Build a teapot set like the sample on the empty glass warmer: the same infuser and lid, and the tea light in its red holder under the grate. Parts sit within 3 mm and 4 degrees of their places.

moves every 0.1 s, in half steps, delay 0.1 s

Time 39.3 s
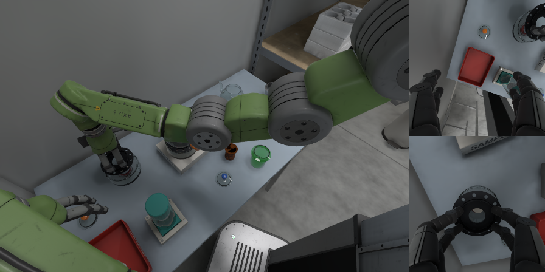C555 R429645332500600500545500411050t518469646i518535647m482536647r482465647e505585319 L434610267500600500550500587126t518574647i518426647m482426647r482574647e499572233

R504538499
R504528499
R502516501
R502506501
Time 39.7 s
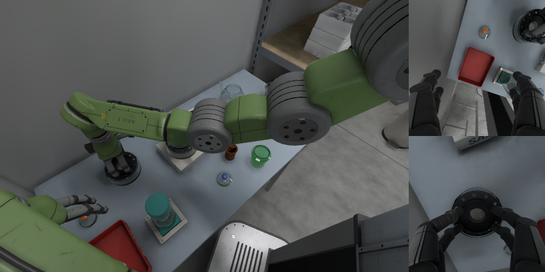C555 R429653332500600500545500411050t518469646i518535647m482536647r482465647e506587319 L434610267500600500550500587126t518574647i518426647m482426647r482574647e499572233

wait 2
R503498499
hold
R503498497
R503498497
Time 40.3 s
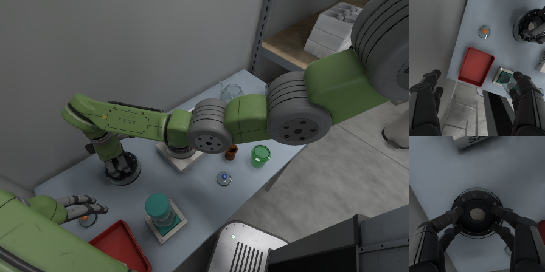C555 R429653332500600500545500411050t518469646i518535647m482536647r482465647e506587319 L434610267500600500550500587126t518574647i518426647m482426647r482574647e499572233

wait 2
Rt500506499i500486497m500488498r500515497
Rt500489503i500505502m500506502r500496502
Rt500473502i500526501m500526501r500474501
Rt500466500i500535499m500534500r500466499
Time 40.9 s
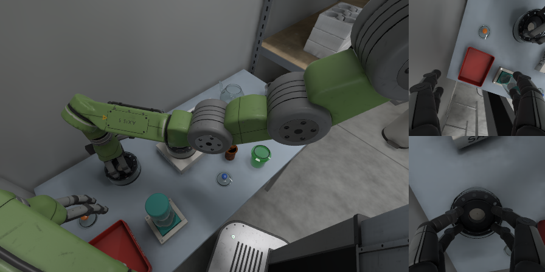C555 R429653331500600500545500411051t518468647i518534647m482535647r482465647e506587319 L434610267500600500550500587126t518574647i518426647m482426647r482574647e499572233

Rt500475498i500528497r500472497
R502496501t500485498m500512498r500487498
R503486499i500504499r500496499
R502470501500502500500t500497499
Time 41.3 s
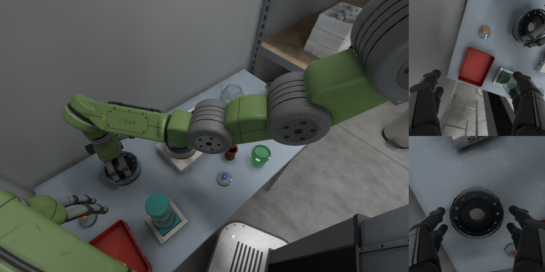C555 R429653331500600500545500411120t519432647i518568647m482568647r482432647e506587319 L434610267500600500550500587126t518574647i518426647m482426647r482574647e499572233

R505448508500506500500t500501500
R510432519500510500500
R519430543500516500500
R529434568501520498500
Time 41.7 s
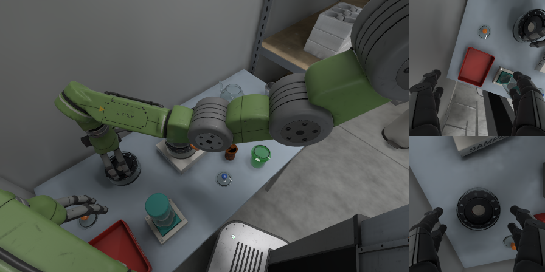C555 R430641334499600500540500408123t519430647i518569646m482569647r482431647e507585321 L434610267500600500550500587126t518574647i518426647m482426647r482574647e499572233

R541436585501524498500
R551438593501528498500
R558438593500530500500
R564438589500530500500
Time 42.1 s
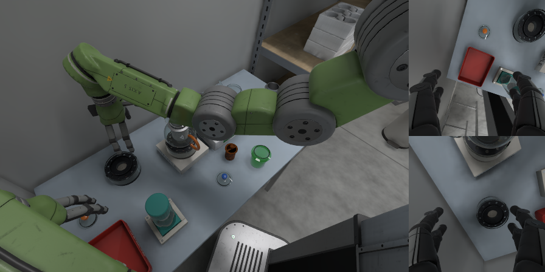C555 R437630350500600500525500403122t519430647i518569646m482569647r482431647e510583327 L434610267500600500550500587126t518574647i518426647m482426647r482574647e499572233

R569438585499532497500
R574442582499532497500
R581450581501534498500
R589460577501534498500
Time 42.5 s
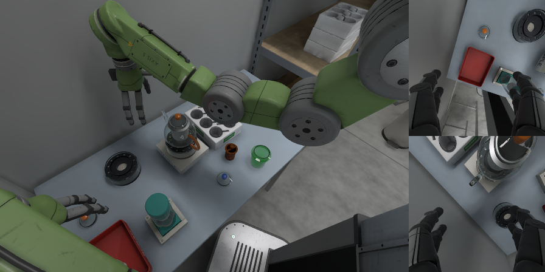C555 R451617369499600500502500400122t519430647i518569646m482569647r482431647e516579335 L434610267500600500550500587126t518574647i518426647m482426647r482574647e499572233

R596474575501534498500
R599490574501534498500
R603508569499534497500
R604520565499534497500
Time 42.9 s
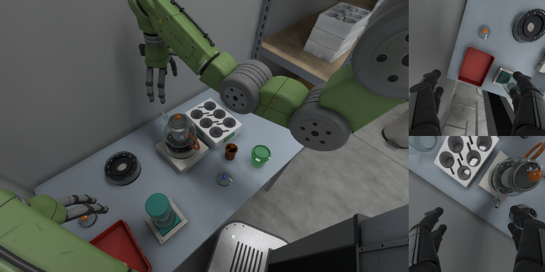C555 R470611385499600500477500403122t519430647i518569646m482569647r482431647e527577340 L434610267500600500550500587126t518574647i518426647m482426647r482574647e499572233

R604532559501534498500
R603538556501534498500
R602542552501532498500
R604542548501530498500
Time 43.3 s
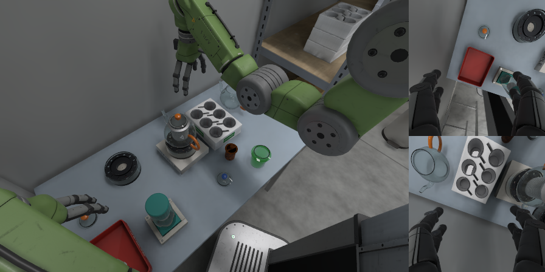C555 R492618399499600499453499411122t519430647i518569646m482569647r482431647e538583344 L434610267500600500550500587126t518574647i518426647m482426647r482574647e499572233

R606542547503530499500
R605542544501528498500
R604542542501526498500
R598538540501524498500
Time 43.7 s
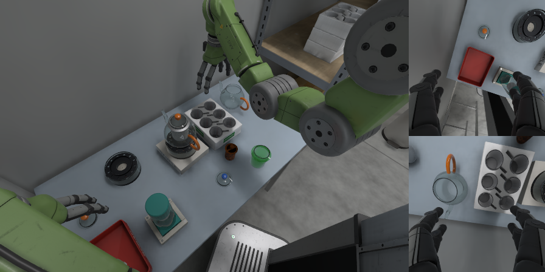C555 R514627410500600499435499424122t519430647i518569646m482569647r482431647e547590346 L434610267500600500550500587126t518574647i518426647m482426647r482574647e499572233

R578530530503518499500
R556520520502512501500
R535512510500508500500
R518504504501504498500
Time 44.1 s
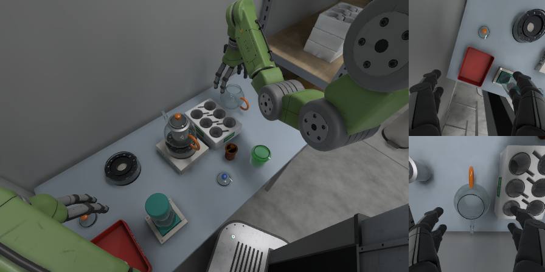C555 R531634418499600500425499434122t519430647i518569646m482569647r482431647e554595348 L434610267500600500550500587126t518574647i518426647m482426647r482574647e499572233

R506500500
hold
hold
hold
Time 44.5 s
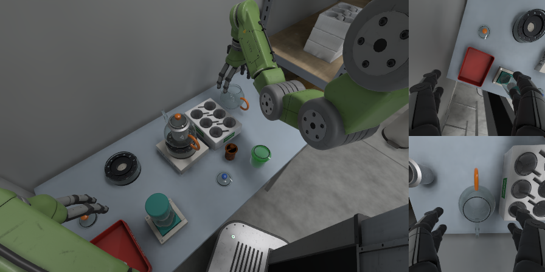C555 R533635419500600500424500435122t519430647i518569646m482569647r482431647e554595348 L434610267500600500550500587126t518574647i518426647m482426647r482574647e499572233

hold
hold
hold
R499496496
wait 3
R501514496
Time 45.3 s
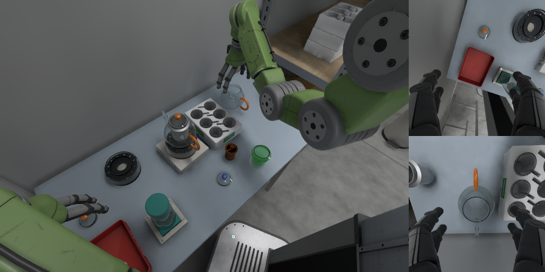C555 R533635418500600500424500435122t519430647i518569646m482569647r482431647e554595348 L434610267500600500550500587126t518574647i518426647m482426647r482574647e499572233

R505534493
R505560493
R504576495
R501570496
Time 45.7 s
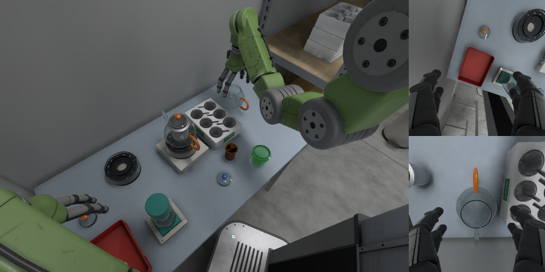C555 R533642418500600500424500435122t519430647i518569646m482569647r482431647e555598346 L434610267500600500550500587126t518574647i518426647m482426647r482574647e499572233

R501554496
R501534498
R501522496
hold
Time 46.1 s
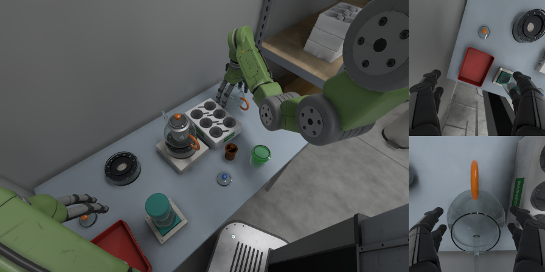C555 R533655418500600500424500435122t519430647i518569646m482569647r482431647e555603345 L434610267500600500550500587126t518574647i518426647m482426647r482574647e499572233

R501502496
R501498498
hold
hold
hold
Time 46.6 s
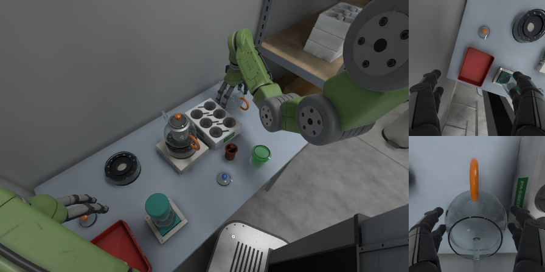C555 R533656418500600500424500435122t519431647i518569646m482569647r482431647e555603344 L434610267500600500550500587126t518574647i518426647m482426647r482574647e499572233

hold
Rt500505500i500495500m500496500r500505500
hold
Ri500495500m500496500r500505500
Rt500502500i500495500m500496500r500504500
Rt500502500i500495500m500496500r500505500
Rt500502500i500495500m500496500r500504500
Rt500503500i500495500m500496500r500505500
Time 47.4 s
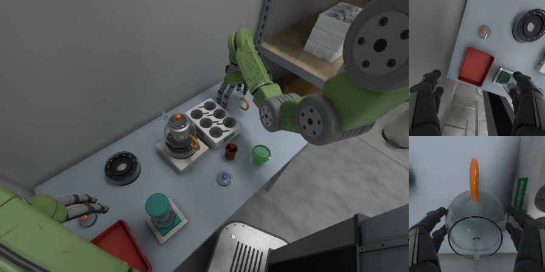C555 R533656418500600500424500435107t519437647i518560647m482561647r482440647e555603344 L434610267500600500550500587126t518574647i518426647m482426647r482574647e499572233

Rt500503500i500495500m500496500r500499500
Rt500503500i500499500m500496500
Rt500504499m500496499
Rt500500499i500499500m500501500r500501500
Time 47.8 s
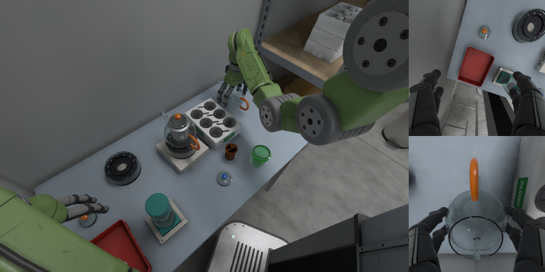C555 R533656418500600500424500435102t519440647i518558646m482558647r482439647e555603344 L434610267500600500550500587126t518574647i518426647m482426647r482574647e499572233

Rt500506501i500487501m500490501r500512501
Rt500514502i500476501m500479502r500523502
Rt500520501i500470499m500471499r500530500
R501492498m500473500
R501482498r500529500
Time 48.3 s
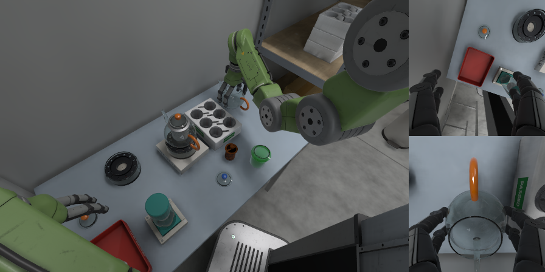C555 R533656418500600500424500435098t519441647i518555647m482556647r482441647e555603344 L434610267500600500550500587126t518574647i518426647m482426647r482574647e499572233

R498462495500498500500i500471499
R493438489500492500500
R476424479500484500500
R452422463500478500500
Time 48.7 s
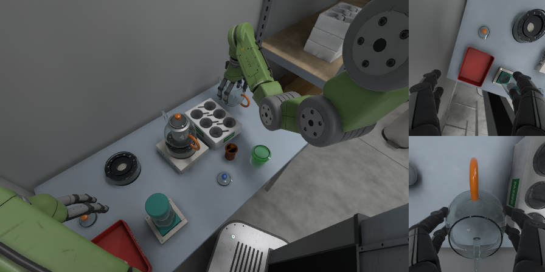C555 R532647417500600500427500432098t519442647i518555647m482555647r482442647e554600344 L434610267500600500550500587126t518574647i518426647m482426647r482574647e499572233

R433426450500474500500
R418426445500472500500
R412426445497468501500
R409426446497466501500
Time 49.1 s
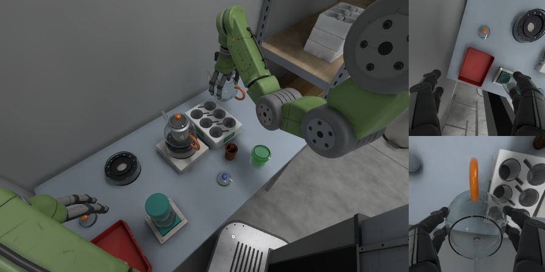C555 R520634408500600501439501421098t519442647i518555647m482555647r482442647e551596341 L434610267500600500550500587126t518574647i518426647m482426647r482574647e499572233

R409428446500466500500
R409428446500464500500
R410426448497462501500
R410426448497462501500
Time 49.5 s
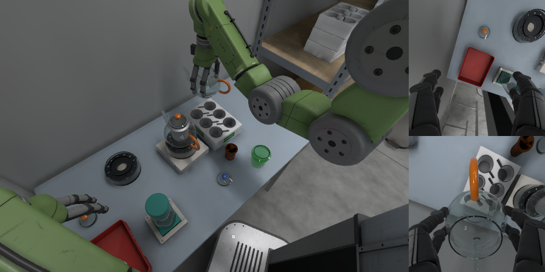C555 R500619397501600501461501408098t519442647i518555647m482555647r482442647e543584339 L434610267500600500550500587126t518574647i518426647m482426647r482574647e499572233

R406434447499462502500
R401448443499462502500
R398466440500462500500
R396480435500462500500
